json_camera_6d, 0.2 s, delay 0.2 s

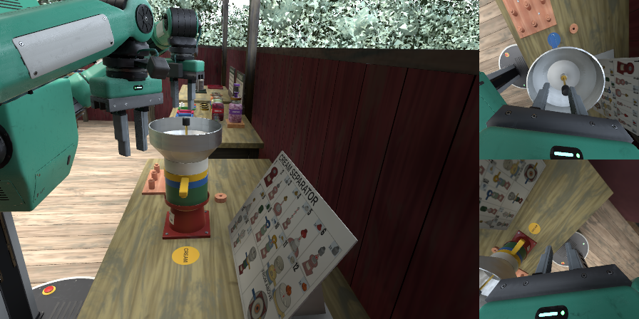R -192 -24 510, -6 93 36, -52 28 -81, 27. L -161 -158 805, -5 93 37, 93 18 -31, 39. Base. Camera 537, 6 -93 -37
{"right": {"position": [-0.192, -0.024, 0.510], "rotation": [0.853, 0.234, -0.466, -0.518, 0.281, -0.808], "gripper": 0.027}, "left": {"position": [-0.161, -0.158, 0.805], "rotation": [0.356, -0.325, 0.876, 0.933, 0.178, -0.313], "gripper": 0.039}, "base": [0.000, 0.000, 0.000]}

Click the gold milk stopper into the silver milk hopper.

{"right": {"position": [-0.192, -0.024, 0.511], "rotation": [0.853, 0.233, -0.466, -0.518, 0.280, -0.808], "gripper": 0.027}, "left": {"position": [-0.202, -0.200, 0.882], "rotation": [0.356, -0.324, 0.877, 0.933, 0.184, -0.310], "gripper": 0.039}, "base": [0.000, 0.000, 0.000]}
